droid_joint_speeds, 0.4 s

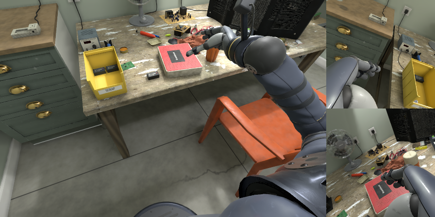R joints 18 56 3 140 -149 79 -71, 517 -300 294, 72 50 -49, 61 -79 8, 96, tips 15 -12 123, 21 106 124, 4 106 125, -13 107 122, -28 104 102. L joints 31 40 10 119 61 -87 69, 543 282 287, 31 -77 -57, -91 -42 8, 96, tips 15 12 123, 21 -106 124, 4 -106 125, -13 -107 122, -28 -104 102. Torso joints 591. Camera 121 -28 547, 58 -23 -78, -36 -93 0

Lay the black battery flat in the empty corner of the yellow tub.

[0.04, 0.01, -0.02, -0.01, 0.02, 0.02, 0.00, 0.00, 0.000, 0.000, 0.000, 0.000, 0.000, 0.000, 0.000, 0.000, 0.000, 0.000, 0.000, 0.000, 0.000, 0.000, 0.000, 0.03, 0.01, -0.01, -0.01, 0.01, -0.01, 0.01, 0.00, 0.000, 0.000, 0.000, 0.000, 0.000, 0.000, 0.000, 0.000, 0.000, 0.000, 0.000, 0.000, 0.000, 0.000, 0.000, -0.033]
